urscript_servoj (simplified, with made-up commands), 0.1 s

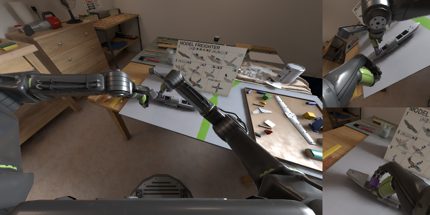R joints 56 10 -51 83 23 -83 75, 608 -1 81, 8 35 -93, 95 -31 -4, 23, tips 15 27 124, 23 66 125, 6 65 126, -10 43 56, -22 42 51. L joints 98 41 -97 122 60 -69 70, 453 78 141, 0 -1 -100, -95 32 0, 0, tips 15 -41 124, 24 -49 125, 6 -50 125, -10 -41 61, -21 -40 55. Torso joints 276. Base. Head 0 49. Camera 100 1 533, 65 0 -76, 0 -100 0
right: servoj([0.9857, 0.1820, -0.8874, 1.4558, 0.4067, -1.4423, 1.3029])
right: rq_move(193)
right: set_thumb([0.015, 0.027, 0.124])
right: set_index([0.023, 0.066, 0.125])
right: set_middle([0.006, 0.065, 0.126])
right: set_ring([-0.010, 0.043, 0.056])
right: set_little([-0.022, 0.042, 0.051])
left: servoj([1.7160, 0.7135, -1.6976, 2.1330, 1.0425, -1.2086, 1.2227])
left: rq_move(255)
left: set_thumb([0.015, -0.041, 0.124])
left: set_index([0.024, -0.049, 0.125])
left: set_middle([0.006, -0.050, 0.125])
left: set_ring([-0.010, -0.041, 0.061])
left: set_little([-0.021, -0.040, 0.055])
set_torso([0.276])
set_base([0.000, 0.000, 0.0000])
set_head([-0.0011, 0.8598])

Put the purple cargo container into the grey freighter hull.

right: servoj([0.9793, 0.1861, -0.8881, 1.4524, 0.4051, -1.4323, 1.2997])
right: rq_move(234)
right: set_thumb([0.015, 0.041, 0.121])
right: set_index([0.022, 0.059, 0.123])
right: set_middle([0.006, 0.057, 0.123])
right: set_ring([-0.011, 0.042, 0.057])
left: set_thumb([0.015, -0.044, 0.123])
left: set_index([0.023, -0.047, 0.124])
left: set_middle([0.006, -0.048, 0.124])
left: set_ring([-0.010, -0.042, 0.061])
